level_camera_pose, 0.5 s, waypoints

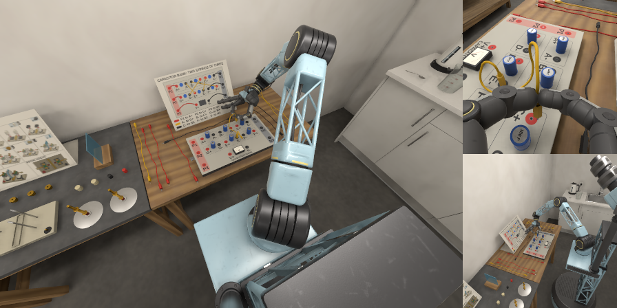R 22 692 724, -61 46 -64, -72 0 69, 0, tips 0 -14 157, 30 126 156, 0 7 160, -30 125 157. Base. Camera 790, 0 83 56, 100 0 0
R505673431439546436428500569000t500500500i500500500m500500500r500500500 B500500500

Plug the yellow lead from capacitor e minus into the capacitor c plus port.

R506676428440550437428500569000t500502499m500496497r500503497
